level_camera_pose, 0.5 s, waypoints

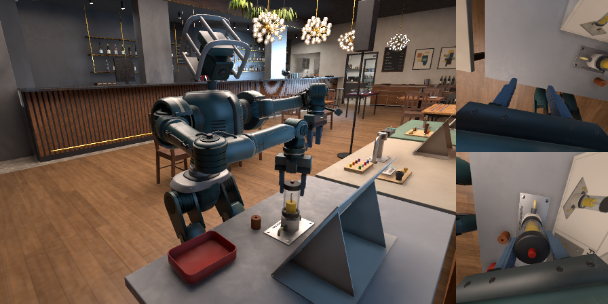R 205 367 771, 0 100 -1, 92 -1 -39, 55. L 351 271 1020, 0 100 -1, -72 0 -70, 60. Base. Camera 512, -1 29 96, 100 2 0
R551592443500600499592499461055 L588568505500600499428500430060 B500500500

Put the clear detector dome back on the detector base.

R551592443500600500582499442065 L588568505500600499428500430061
